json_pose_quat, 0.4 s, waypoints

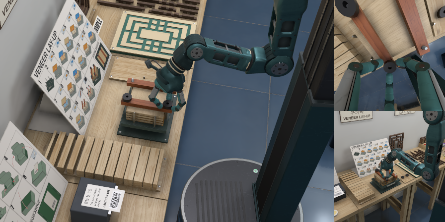R 370 30 130, 0 0 -100, -94 -34 0, 36, tips 0 -25 152, 24 14 152, -23 14 151. Base. Camera 480 1251 1487, -6 -66 -75, -100 1 7
{"arm": {"position": [0.370, 0.030, 0.130], "rotation": [0.000, -0.817, 0.577, 0.001], "gripper": 0.036, "thumb": [0.000, -0.025, 0.152], "index": [0.024, 0.014, 0.152], "middle": [-0.023, 0.014, 0.151]}, "base": [0.000, 0.000, 0.000]}

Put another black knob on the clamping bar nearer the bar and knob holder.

{"arm": {"position": [0.370, 0.013, 0.152], "rotation": [-0.001, -0.817, 0.576, 0.011], "gripper": 0.040, "thumb": [0.000, -0.028, 0.153], "index": [0.025, 0.014, 0.153], "middle": [-0.024, 0.014, 0.152]}, "base": [0.000, 0.000, -0.001]}
